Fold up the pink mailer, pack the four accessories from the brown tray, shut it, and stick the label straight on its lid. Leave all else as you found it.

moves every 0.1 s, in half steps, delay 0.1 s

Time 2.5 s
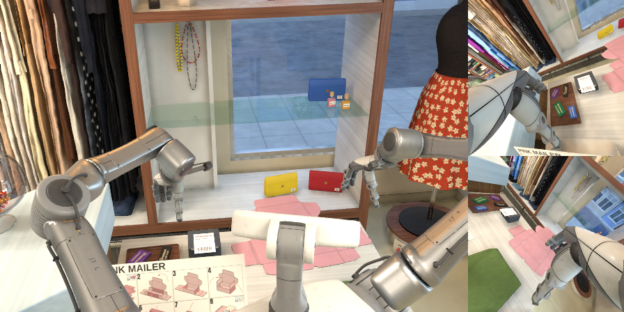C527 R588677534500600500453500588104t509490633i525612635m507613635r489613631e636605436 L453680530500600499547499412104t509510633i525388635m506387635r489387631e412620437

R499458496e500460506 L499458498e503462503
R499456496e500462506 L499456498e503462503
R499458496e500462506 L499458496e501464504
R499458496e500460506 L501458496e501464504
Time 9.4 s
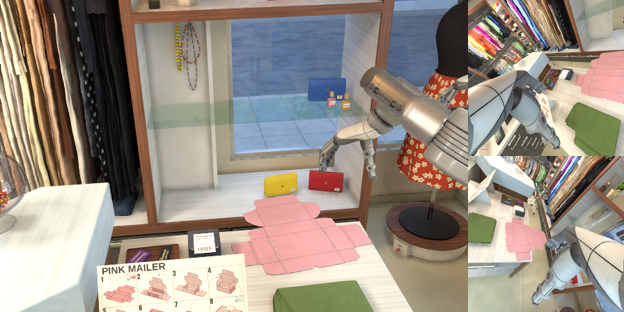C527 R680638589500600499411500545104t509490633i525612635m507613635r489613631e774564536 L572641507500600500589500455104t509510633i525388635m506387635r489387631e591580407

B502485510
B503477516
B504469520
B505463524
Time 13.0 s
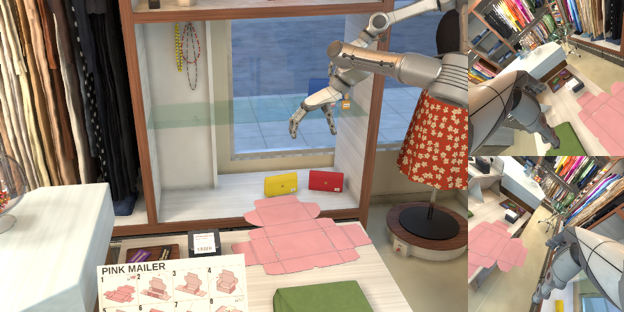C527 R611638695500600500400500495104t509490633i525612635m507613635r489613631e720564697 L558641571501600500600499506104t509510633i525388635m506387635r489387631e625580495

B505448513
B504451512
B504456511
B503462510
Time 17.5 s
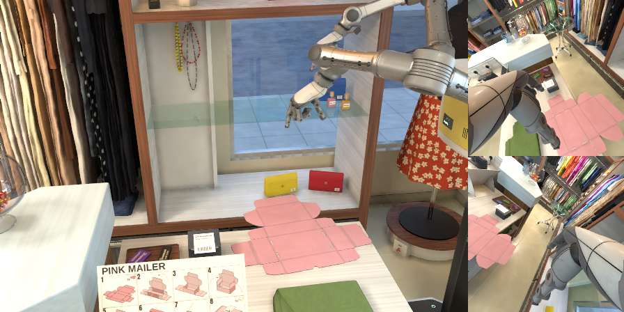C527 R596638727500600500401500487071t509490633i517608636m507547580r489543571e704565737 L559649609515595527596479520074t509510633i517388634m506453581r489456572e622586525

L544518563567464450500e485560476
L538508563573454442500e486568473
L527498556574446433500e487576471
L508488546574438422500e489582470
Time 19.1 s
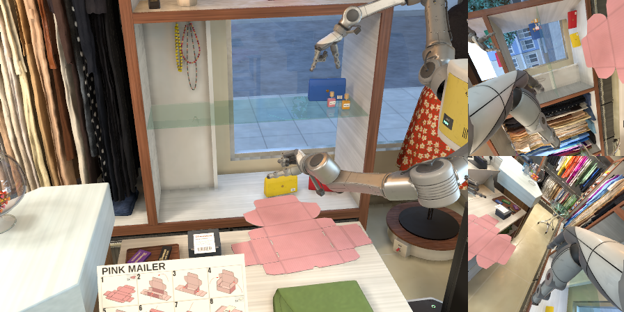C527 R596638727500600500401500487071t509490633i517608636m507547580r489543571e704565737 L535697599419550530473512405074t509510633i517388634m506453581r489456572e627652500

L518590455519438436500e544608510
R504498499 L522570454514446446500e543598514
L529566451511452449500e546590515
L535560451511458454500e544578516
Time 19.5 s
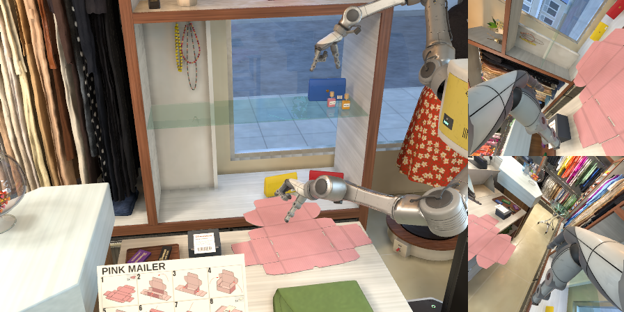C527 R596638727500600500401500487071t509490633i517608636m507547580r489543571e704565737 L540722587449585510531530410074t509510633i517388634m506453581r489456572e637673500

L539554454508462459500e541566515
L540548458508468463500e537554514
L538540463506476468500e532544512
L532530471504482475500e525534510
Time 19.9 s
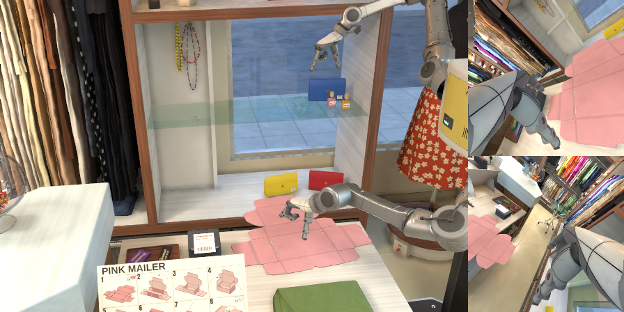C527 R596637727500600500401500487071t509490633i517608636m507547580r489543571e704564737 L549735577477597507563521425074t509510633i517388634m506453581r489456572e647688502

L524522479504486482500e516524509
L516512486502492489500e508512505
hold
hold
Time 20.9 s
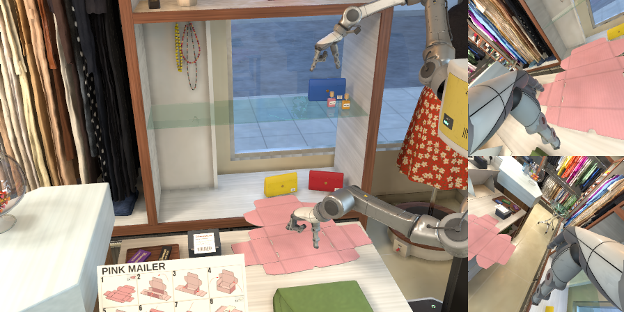C527 R596638727500600500401500487071t509490633i517608636m507547580r489543571e704565737 L555741572491599508573512433074t509510633i517388634m506453581r489456572e651693503

hold
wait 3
R501500496
R497504491499498503500
R488508485496494506500
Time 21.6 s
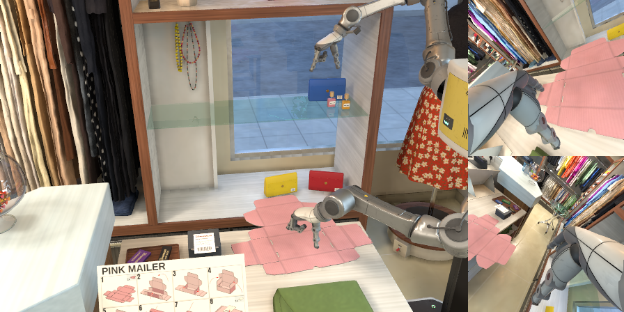C527 R595638727500600500401500487071t509490633i517608636m507547580r489543571e704564737 L555741572491599508573512433074t509510633i517388634m506453581r489456572e652693503

R477516478492490507500e475522524
R467524474491490510500e466528529
R460528466488488515500e462538535
R455532457487486517500e457548541
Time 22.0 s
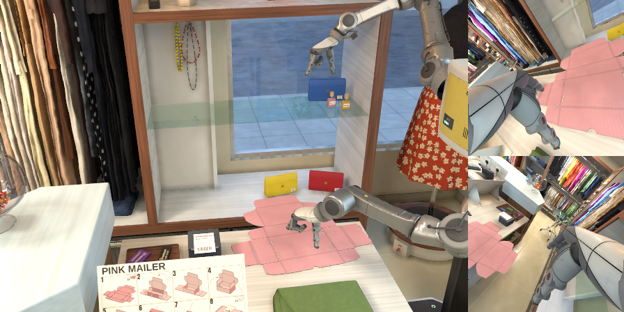C527 R589642721494600493402493480071t509490633i517608636m507547580r489543571e699569742 L555741572491599508573512433074t509510633i517388634m506453581r489456572e652693503

R451536452485488518500e451560546
R446540445482490521500e444570546
R445544441480490522500e440582547
R443548438478492523500e437594544
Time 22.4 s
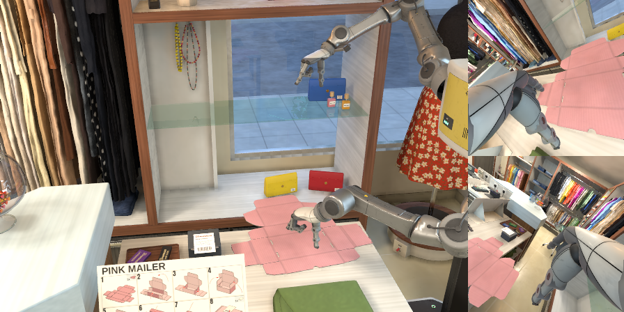C527 R576651710482596480406477473071t509490633i517608636m507547580r489543571e689581751 L555741572491599508573512433074t509510633i517388634m506453581r489456572e652693503

R443552436479496525500
R445556437480502522500
R446560434482506519500
R453566434483510517500e436634517
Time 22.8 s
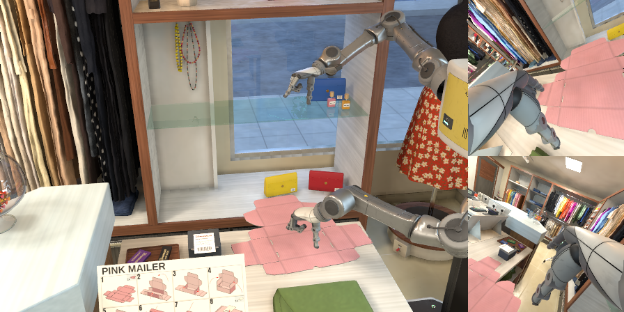C527 R562663697468588466412459477071t509490633i517608636m507547580r489543571e676602759 L555741572491599508573512433074t509510633i517388634m506453581r489456572e652693503

R458572432483512512500e441644508
R466584436488516507500e440648494
R469592437492520503500e441648479
R475602437497522497500e443644465
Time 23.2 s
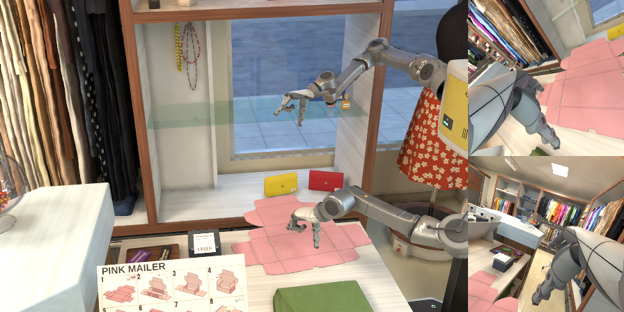C527 R552680683459582460413452490071t509490633i517608636m507547580r489543571e663631761 L555741572491599508573512433074t509510633i517388634m506453581r489456572e652694503

R484608431504522492500e444638452
R496612425510518488500e449634440
R510610416514514484500e451624428
R522604407516512479500e454616421
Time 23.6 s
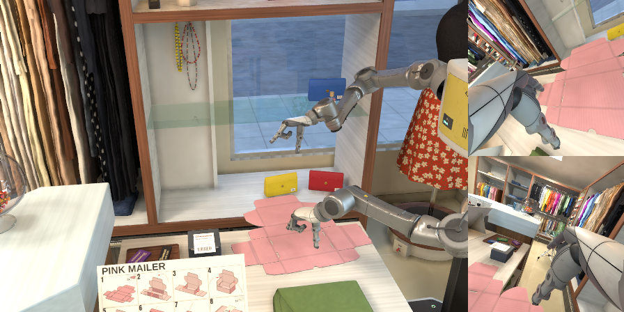C527 R549704668460586469409458501071t509490633i517608636m507547580r489543571e652661752 L555741572491599508573512433074t509510633i517388634m506453581r489456572e652693503

R533596403517508477500e459604415
R545586401517502477500e464592413
R551574401519498476500e468580412
R555562406520496478500e474570411
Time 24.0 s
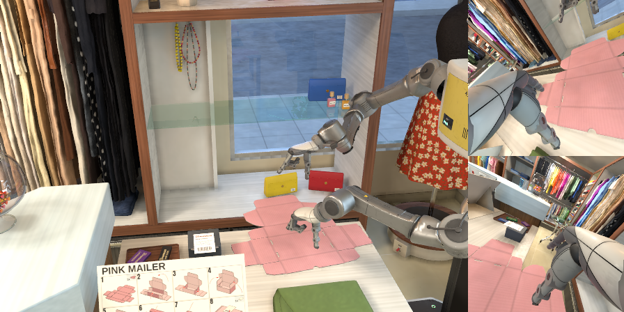C527 R557726648475595481403474501071t509490633i517608636m507547580r489543571e644683734 L555741572491599508573512433074t509510633i517388634m506453581r489456572e652693503

R557550411518492479500e480558416
R558540419516492479500e483550423
R555530429515492482500e486540431
R548520440512490485500e489530440
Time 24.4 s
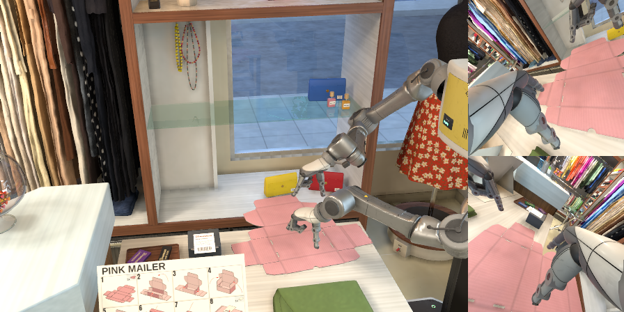C527 R570737630491599493401490493071t509490633i517608636m507547580r489543571e641697716 L555741572491599508573512433074t509510633i517388634m506453581r489456572e652693503

R540514452510490488500e492522450
R534510464507494491500e494518460
R523504477504496494500e494510472
R512500487503496497500e496504484
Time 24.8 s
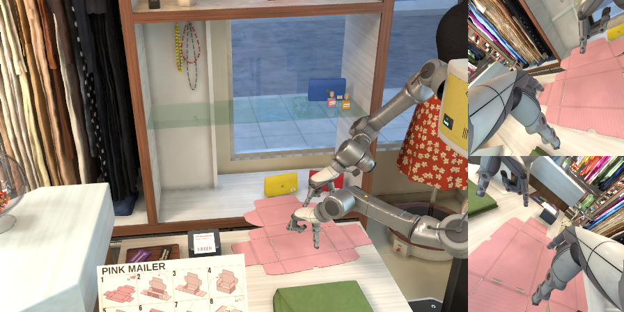C527 R578740620499600499401499487071t509490633i517608636m507547580r489543571e640703705 L555741572491599508573512433074t509510633i517388634m506453581r489456572e652693503

R507500495501498497500
hold
hold
hold
hold
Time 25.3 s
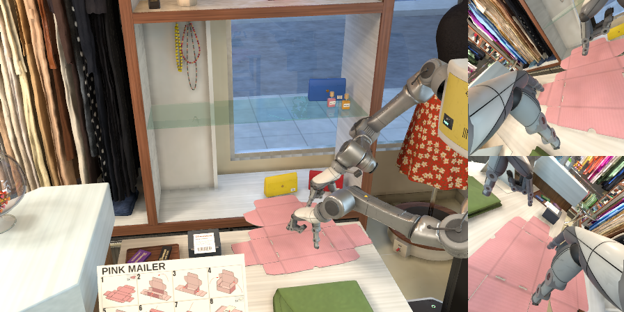C527 R579740619501600500401501486071t509490633i517608636m507547580r489543571e640704704 L555741572491599508573512433074t509510633i517388634m506453581r489456572e652693503

hold
R503496501
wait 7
R502530499t501503501i500502500 L503530501t500497501i499506501
R502562499t501507501i499498500 L503562501t501493501i499509501
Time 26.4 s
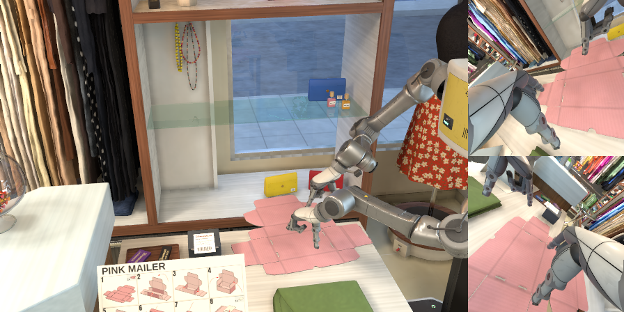C527 R579740619501600500401501486071t509490633i517608636m507547580r489543571e640704704 L555741572491599508573512433074t509510633i517388634m506453581r489456572e652693503

R503574501t502510501i500494500 L503574501500498500500t502490501i500511501
R503574501t502510500i500491500e519516495 L502574499t502490500i500510500
R503574501t502509500i500490500e516514492 L503574501t501491500i500510498
R504570501t502509500i500490500e516514490 L502568499t502491497i500511494
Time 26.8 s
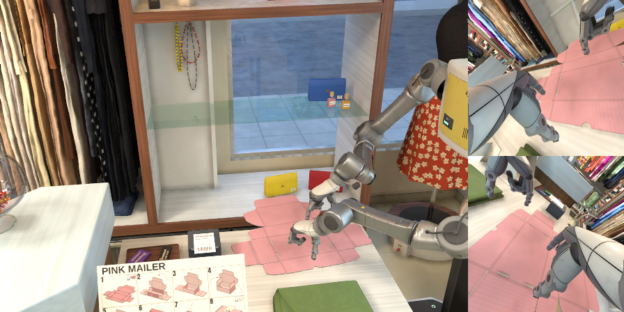C527 R579755619501600500401501486058t510500634i516601636m507547580r489543571e644707702 L555756572491599508574512433057t510500634i516401635m506453581r489456572e653698508

R504542501t502510500i500490500 L502540499t502490494i500510491
R503512501t500510500i500492500m500500499r500500499 Lt502490491i500510490
Rt500498500i500501500m500501500r501500500 L504498501t502491491i500504495
Rt500499500i500500499m500500501r500500501 Lt501496495i500503498
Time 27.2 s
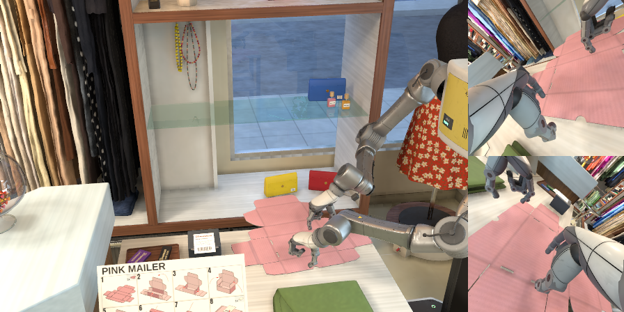C527 R580765619501600500401501486040t512512634i516589636m507547580r489543571e647709701 L555766572491599508574512434036t513487628i516416626m506453581r489456572e654700511

Rt500501500i500497500m500500501r500500501 Lt501497497
Rt501520498i501480498m500500498r500500498
Rt500498500i499500500m500500499r500500499 L501498502t500499502
Rt500497500i500506500 Lt500494502i501508498m500500497r500500498
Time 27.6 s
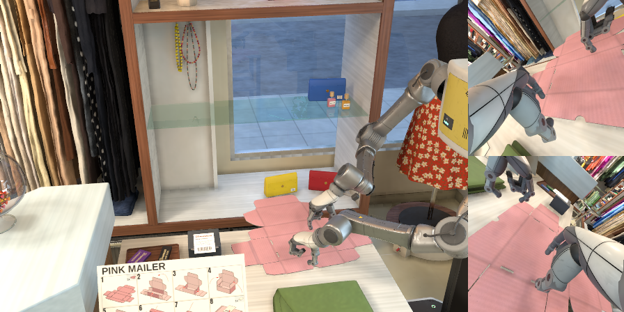C527 R580765619501600500401501486033t513516634i517583635m507547580r489543571e647709701 L555766572491599508574512434030t514482622i516418624m506453581r489456572e654701511

Rt499496500i499506500m500500501r500500501 Lt500499499i500500499m500500499r500500499
Rt500499500i500502500 Li500498500r500500501
Rt500499500i500502500 Lm500500501r500500501
Lm500500501
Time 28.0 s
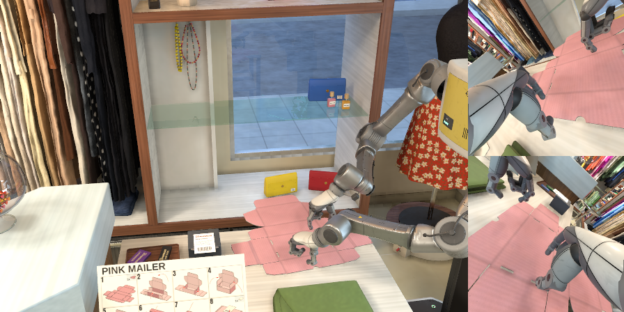C527 R580765619501600500401501486035t513515634i516586635m507547580r489543571e647709702 L555766572491599508574512434027t515479623i517420623m506453579r489457571e654701511

R503518503 L503510503
R505550507 L505530509
R507562508 L506532511
R504548505 L504516505
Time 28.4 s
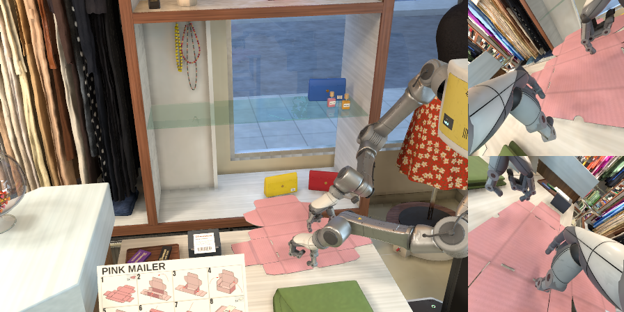C527 R580770620501600500401501486039t512513634i516589635m507547580r489543571e648711701 L555769573491599508574512434028t515480622i517418623m506453580r489456571e654702513

R503532503
R505530502e500504494
R505534502e500504494
hold
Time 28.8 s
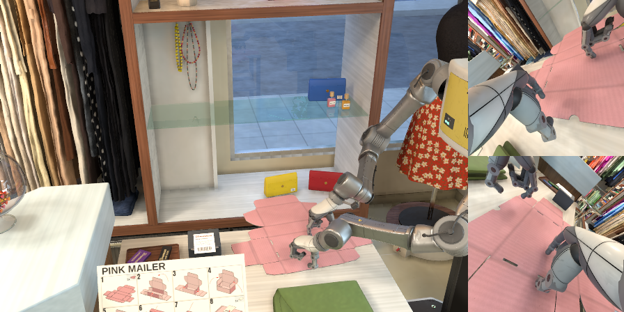C527 R580775620500600500401500486038t512513634i516588635m507547580r489543571e649712700 L556771573491599508574512434028t515480622i517418623m506453580r489456571e654702515

Ri501502501
hold
hold
Rt500502501i501504502
hold
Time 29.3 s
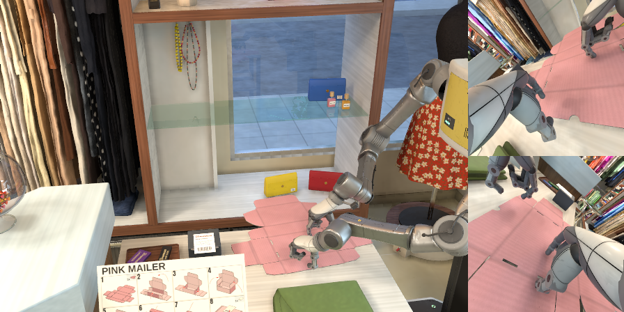C527 R580775620500600500401500486039t512512634i516587635m507547580r489543571e649711700 L556771574491599508574512434028t515480622i517418623m506453580r489456571e654702515

Rt500503501i502505501 L497502499
hold
Ri502506500
hold
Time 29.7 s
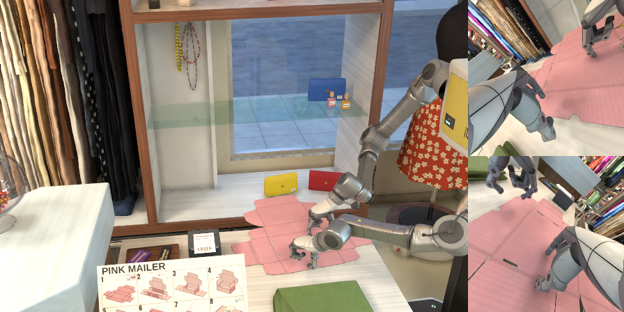C527 R580775620499600500401499486038t512512634i516587636m507547580r489543571e649711700 L556771573491599508574512434028t515480622i517418623m506453580r489456571e653702515

Ri502506501
L498504501
Rt500503500i502507501 L497524499
L497540499500502500500
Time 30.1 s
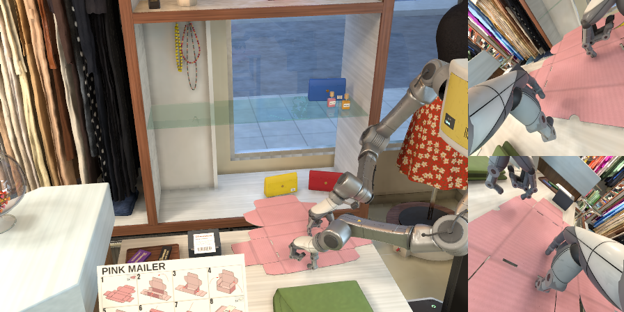C527 R580775620500600500401500486038t512513634i516587636m507547580r489543571e649711700 L556772573491599508574512434028t515480622i517418623m506453580r489456571e653702515

Ri503507500 L498532505
Ri503508500 L498516511
L495504517
L495502517
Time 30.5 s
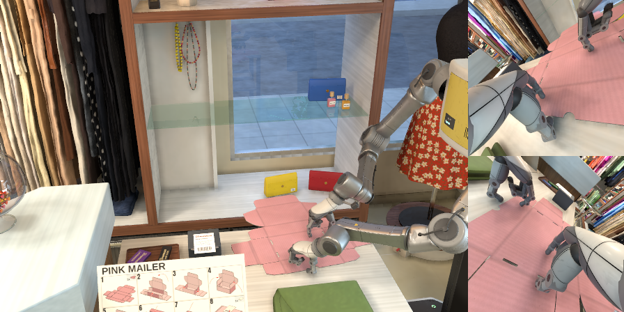C527 R580775620500600500401500486038t512513634i516588635m507547580r489543571e649711700 L555778575491599508573512433029t515480622i517418623m506453580r489456571e652703519

L495502515
L497500514
L498498511
Ri502508501 L500494511t501495500
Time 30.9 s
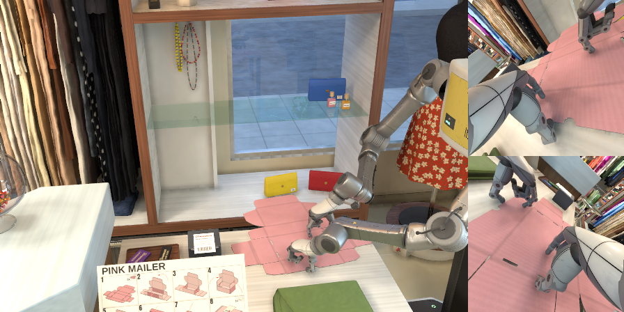C527 R580775620500600500401500486038t512513634i516588635m507547580r489543571e649711700 L554777577491599508573512433033t514484622i517418623m506453580r489456571e651703521

L501486508t501494500
L498480507t502492500
Rt501504500i503509501 L500472511502502499500t502491499
L499466515503506501500t502490499
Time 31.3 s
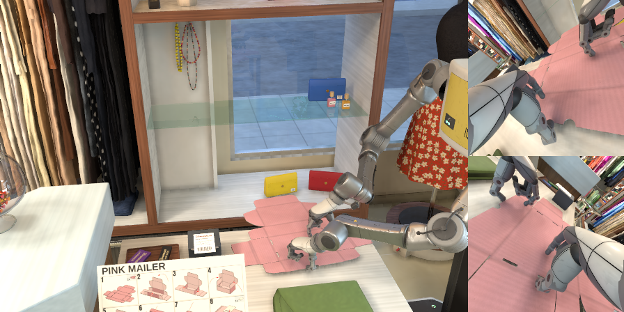C527 R580775620500600500401499486038t512513634i516588635m507547580r489543571e649712700 L555775577491599508573512432033t514485623i517418623m506453580r489456571e651703520

Ri503509501 L496462523503510503500t502489498
L496462523506514504500t500500499
Rt501504500 L496462531508516504500t500504500
L494468536508518504500
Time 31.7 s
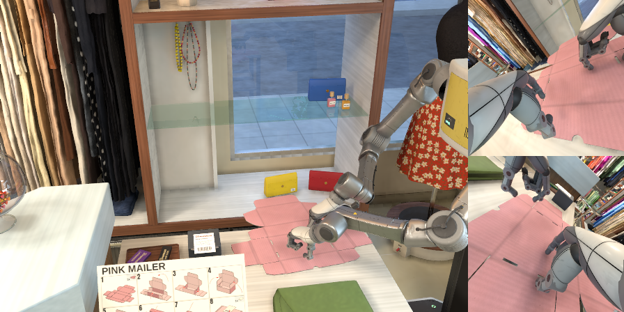C527 R580775620499600499401499487038t513513633i516588636m507547580r489543571e649712700 L554766583489599512566516427025t515477622i517418623m506453580r489456571e649700517

Ri502509500 L490472544508516505500
L490482548508514505500
L488498549508514504500
Rt501505501i502509501 L489512546506512504500
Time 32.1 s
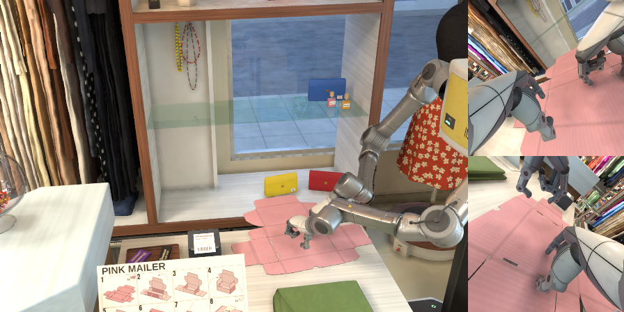C527 R580775620499600500401499486038t513513633i516588635m507547580r489543571e650712700 L553761593486597519556523421028t515480622i517418623m506453580r489456571e645697519

L488520545506506504500
L490526542505502502500
Ri502510500 L491526533506500504500
Rt501506500 L492522526506500504500
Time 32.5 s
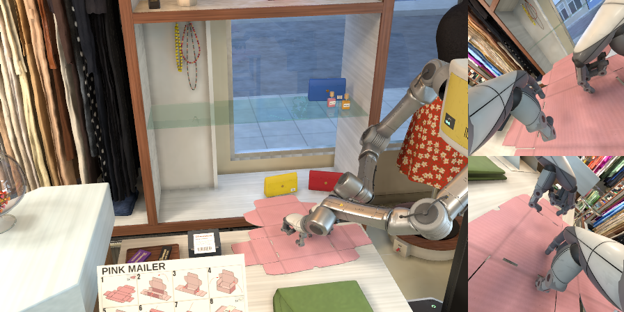C527 R580775620499600499401499486038t513514634i516588636m507547580r489543571e649712700 L550765603485596524552528419028t515480622i517418623m506453580r489456571e640696527

Rt500503500i501500500 L497514514
Rt500506500i501493500m500500498r500500498
Rt500509499i501490499m500500496r500500497
Rt500509500i501492500r500500497
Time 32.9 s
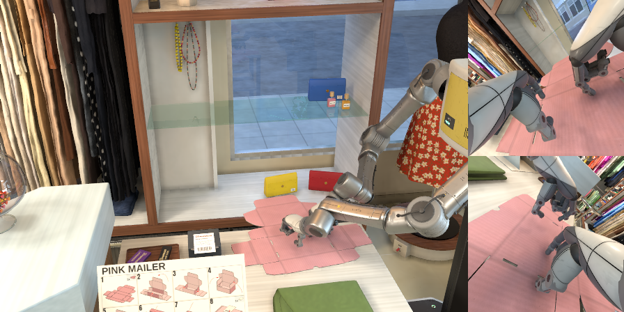C527 R580775620499600499401499486039t512512634i516587635m507547579r489544570e649712700 L550768606483595525551530420028t515480622i517418623m506453580r489456571e640697531

Rt500507500i501496500m500500497r500500497 L500500494
Rt500506500i501498500m500500497r500500497 L505504466497492497500
Rt500505500i501499500m500500497r500501497 L511508436493484492500
Rt500504501i501499501m500500499r500501499 L515510422490482491500
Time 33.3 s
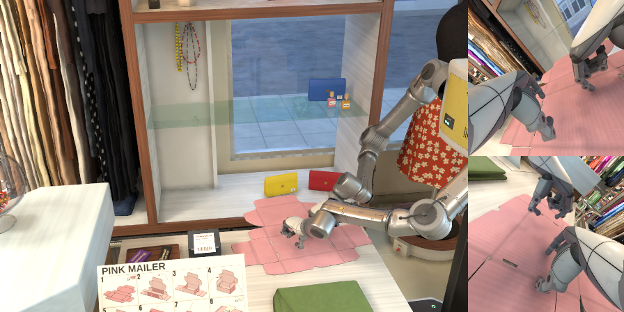C527 R579775620500600499401500486039t512511633i516587634m507547574r490544566e649711700 L550768601484596523555528421028t515480622i517418623m506453580r489456571e641698529

Rt500503501i501500501m500500501r500500501 L515512422490482491500
Rm500500503r500500502 L513512423491482493500
Ri501499501r500500502 L511512426489482493500
Rt500506500i501497500m500500501r500500501 L510516435491484493500
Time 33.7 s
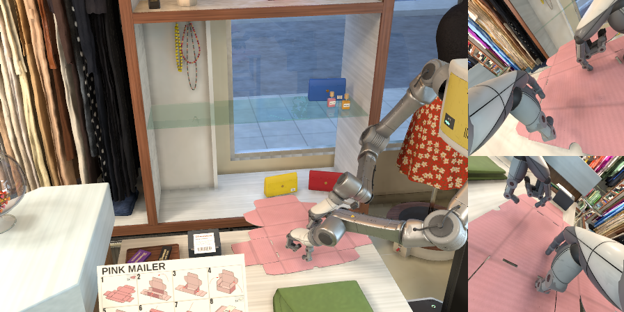C527 R580775620500600500401500486039t512512634i516587635m507547575r489544567e649711700 L554771583488598514567518428028t515480622i517418623m506453580r489456571e649701520

Rt500507500i501496500m500500498r500500499 L508522446493488492500
Ri501495500m500500497r500501497 L506524468494492496500
Rt500506500i501496501m500500497 L502524489
Rt500505500i501497501 L498522501
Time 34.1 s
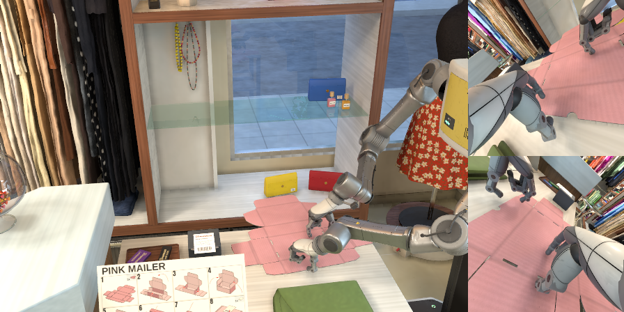C527 R579775620500600500401500486039t512512634i515587634m507547574r489545565e649711700 L556775573491599508574512433028t515480622i517418623m506453580r489456571e653702516

Rt500505500i501498501 L498516505
Ri501499501m500500501r500499501 L498510507
Rt500504501m500500502r500499502 L497504510
Rm500500503 L498502511
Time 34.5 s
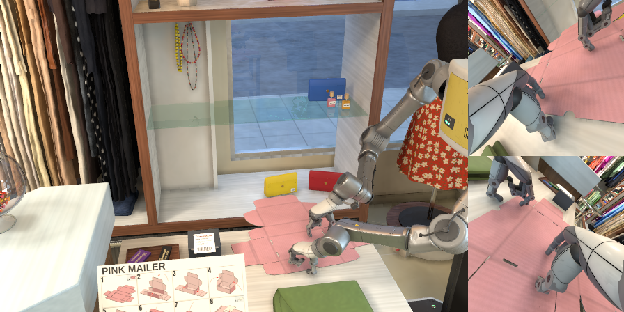C527 R580775620499600500401499486039t512512633i515587635m507547573r489545565e649711700 L555778574491599508573512433028t515480622i517418623m506453580r489456571e653703518

Rt500503501i501500501r500500502 L498502511
Rt500503500i501499500m500500502 L497502510
Rt500506500i501497500m500500501 L497502510
Rm500500498r500500499 L496502512
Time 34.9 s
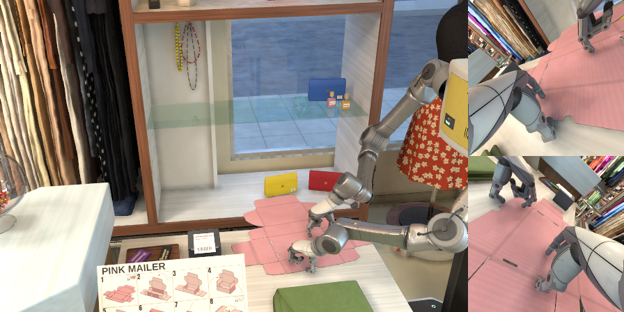C527 R580775620500600500401500486039t512512634i515587635m507547576r489544567e649711700 L555778576491599508574512433029t514481622i517418623m506453580r489456571e652703520

Rt500506500r500500498 L497502514t500498501
Rt500505501i501498501
Rt500504501i501499501 Lt501494501
Rm500500501r500500501 Lt501493500
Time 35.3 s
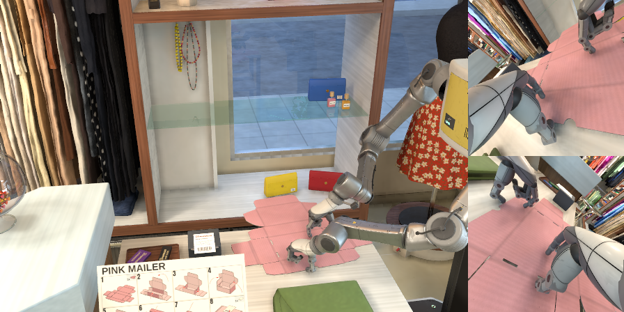C527 R580775620500600500401500486039t512512634i515586635m507547574r489544565e649711700 L554777577491599508573512433033t514485623i517418623m506453580r489456571e651703521

Rt500505500i501498500 Lt501492500
Rt500508499i501495500m500500499r499500500 L501506508t502492500
Rt501509499i502494500m500500497r500501498 Lt502491499
Rt500508500i501495501r500501497 Lt502490499
Rt500506501i501497501 L500504511
Rt500505501i501498501r500499500 Lt502489499
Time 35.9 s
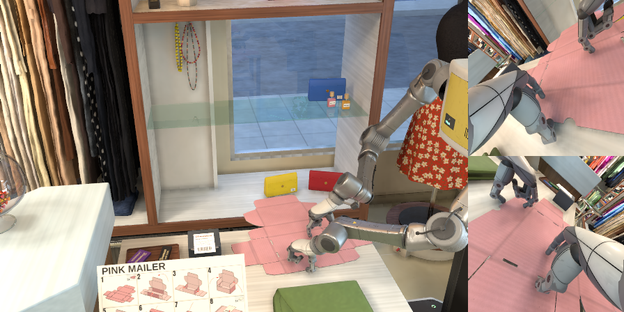C527 R580775620499600500401499485039t512512633i515586635m507547572r489545564e649711700 L554777577491599507573511433032t514484622i517418623m506453580r489456571e651703521

Rt500504500i501499500m500500502r500499502 L500502513
L500500513t502488499
Rt500506500i501497500 Lt502487499
L500498513
Rt500505501i501499501 Lt503486498
